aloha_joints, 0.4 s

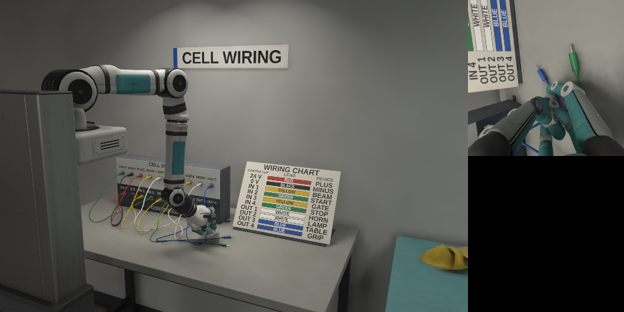R joints 16 81 105 14 -50 -142, 556 -192 36, 61 -37 -71, -18 80 -57, 21, tips 0 28 97, 13 -4 146, -7 -11 122, -8 11 147, -26 -8 109. Torso joints 953. Base. Camera -722 -874 643, 89 42 -20, 43 -90 1
[0.285, 1.405, 1.826, 0.237, -0.875, -2.479, 0.13, 0.000, 0.028, 0.097, 0.013, -0.004, 0.146, -0.007, -0.011, 0.122, -0.008, 0.011, 0.147, -0.026, -0.008, 0.109, 0.953, 0.000, 0.000, 0.000]

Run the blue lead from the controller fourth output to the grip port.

[0.269, 1.477, 1.702, 0.336, -0.821, -2.491, 0.14, 0.000, 0.028, 0.100, 0.013, -0.004, 0.146, -0.009, -0.013, 0.118, -0.008, 0.011, 0.146, -0.026, -0.008, 0.108, 0.953, 0.000, 0.000, 0.000]
